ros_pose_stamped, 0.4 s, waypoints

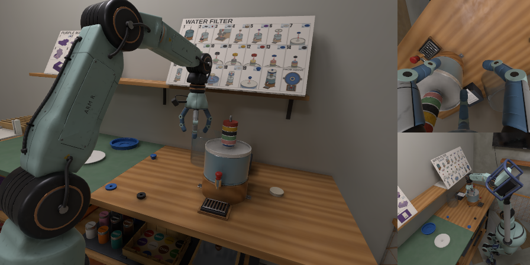R 472 -110 248, -1 1 -100, 94 34 -1, 84, tips 0 -56 147, 42 24 147, -39 23 145. Base. Camera -274 -387 484, 90 32 -29, 34 -94 5
pose: {position: {x: 0.4724, y: -0.1097, z: 0.2480}, orientation: {x: -0.573, y: -0.819, z: 0.000, w: 0.007}}
gripper: {position: 0.0839}
thumb: {thumb_x: 0.0000, thumb_y: -0.0564, thumb_z: 0.1467}
index: {index_x: 0.0420, index_y: 0.0242, index_z: 0.1466}
middle: {middle_x: -0.0389, middle_y: 0.0226, middle_z: 0.1452}
base: {forward: 0.0000, left: 0.0000, turn_left: 0.000}

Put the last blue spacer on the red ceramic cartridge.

pose: {position: {x: 0.4398, y: -0.0456, z: 0.2052}, orientation: {x: -0.585, y: -0.811, z: 0.000, w: 0.004}}
gripper: {position: 0.0579}
thumb: {thumb_x: 0.0000, thumb_y: -0.0398, thumb_z: 0.1417}
index: {index_x: 0.0303, index_y: 0.0174, index_z: 0.1359}
middle: {middle_x: -0.0287, middle_y: 0.0168, middle_z: 0.1338}
base: {forward: 0.0002, left: 0.0000, turn_left: 0.000}
